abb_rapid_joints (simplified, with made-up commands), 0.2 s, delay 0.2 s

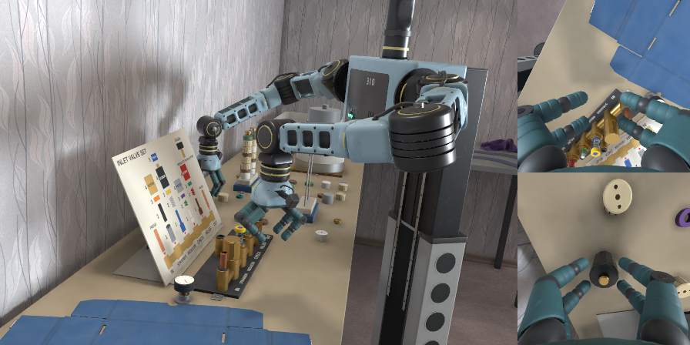R joints 41 78 -67 90 -100 65 50, 409 -471 852, 1 0 -100, -79 62 0, 39, tips 19 -28 131, 19 28 131, -19 27 131, -19 -28 131. L joints 80 55 -96 121 -102 81 77, 391 178 952, 1 0 -100, 99 17 0, 36, tips 19 26 111, 19 -26 111, -19 -26 110, -19 26 110. Torso joints 770. Base. Camera 696 1096 1348, -27 -93 -25, -96 27 7
T_ROB_R: MoveAbsJ [41.2,78.4,-66.8,90.1,-99.8,64.9,50.1], v10, fine, tool0;
T_ROB_R: g_MoveTo 39.2;
T_ROB_R: Set_thumb [18.7,-27.6,130.9];
T_ROB_R: Set_index [18.6,27.8,131.1];
T_ROB_R: Set_middle [-18.6,27.2,130.7];
T_ROB_R: Set_ring [-18.6,-27.6,130.8];
T_ROB_L: MoveAbsJ [80.2,55.3,-95.7,121.4,-102.4,80.9,77.1], v10, fine, tool0;
T_ROB_L: g_MoveTo 36.2;
T_ROB_L: Set_thumb [18.5,26.4,110.8];
T_ROB_L: Set_index [18.6,-26.0,110.9];
T_ROB_L: Set_middle [-18.6,-26.2,110.5];
T_ROB_L: Set_ring [-18.6,26.2,110.5];
Set_torso [769.8];
Set_base [0.0,0.0,0.0];

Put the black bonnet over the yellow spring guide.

T_ROB_R: MoveAbsJ [41.1,78.6,-66.9,90.4,-99.8,64.7,50.2], v10, fine, tool0;
T_ROB_R: g_MoveTo 14.6;
T_ROB_R: Set_thumb [18.7,-19.7,129.5];
T_ROB_R: Set_index [18.6,16.6,129.1];
T_ROB_R: Set_middle [-18.6,17.1,128.7];
T_ROB_R: Set_ring [-18.6,-17.4,128.9];
T_ROB_L: MoveAbsJ [80.2,55.3,-95.7,121.4,-102.4,81.0,77.1], v10, fine, tool0;
T_ROB_L: g_MoveTo 36.1;
T_ROB_L: Set_thumb [18.5,26.4,110.7];
T_ROB_L: Set_index [18.6,-25.8,110.8];
T_ROB_L: Set_middle [-18.6,-25.6,110.9];
T_ROB_L: Set_ring [-18.6,25.7,110.9];
